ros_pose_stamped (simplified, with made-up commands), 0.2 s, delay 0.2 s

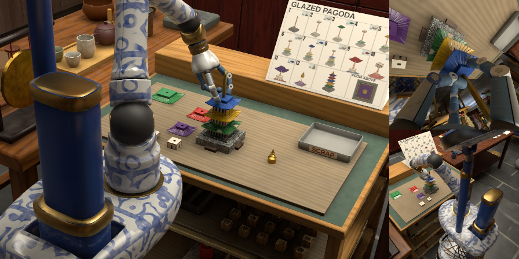R 508 -4 967, 0 -46 -89, 1 -89 46, 45, tips 0 17 121, 32 19 146, -32 19 147. Base. Camera -944 -722 1777, 76 42 -50, 50 -87 4
pose: {position: {x: 0.5083, y: -0.0040, z: 0.9673}, orientation: {x: 0.972, y: 0.004, z: -0.003, w: 0.236}}
gripper: {position: 0.0450}
thumb: {thumb_x: 0.0000, thumb_y: 0.0166, thumb_z: 0.1210}
index: {index_x: 0.0325, index_y: 0.0189, index_z: 0.1463}
middle: {middle_x: -0.0322, middle_y: 0.0188, middle_z: 0.1465}
base: {forward: 0.0000, left: 0.0000, turn_left: 0.000}

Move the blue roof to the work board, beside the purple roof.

pose: {position: {x: 0.5082, y: -0.0038, z: 0.9674}, orientation: {x: 0.972, y: 0.004, z: -0.003, w: 0.236}}
gripper: {position: 0.0225}
thumb: {thumb_x: 0.0000, thumb_y: 0.0166, thumb_z: 0.1206}
index: {index_x: 0.0209, index_y: 0.0119, index_z: 0.1485}
middle: {middle_x: -0.0193, middle_y: 0.0111, middle_z: 0.1482}
base: {forward: -0.0001, left: 0.0000, turn_left: 0.000}
